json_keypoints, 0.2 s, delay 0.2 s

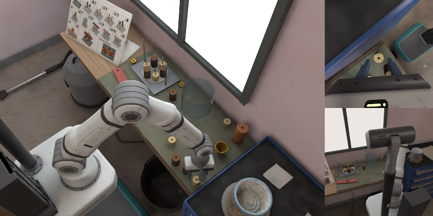R 415 -316 84, -8 -11 -99, -81 58 0, 52. Base. Camera 8 -555 1285, 36 41 -84, 75 -66 0
{"arm": {"points": [424.3, -302.3, 202.5, 443.7, -337.0, 83.7, 385.5, -295.2, 83.6]}, "base": [0.0, 0.0, 0.000]}

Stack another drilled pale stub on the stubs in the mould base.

{"arm": {"points": [422.0, -306.6, 165.5, 441.4, -341.3, 46.8, 383.3, -299.4, 46.7]}}
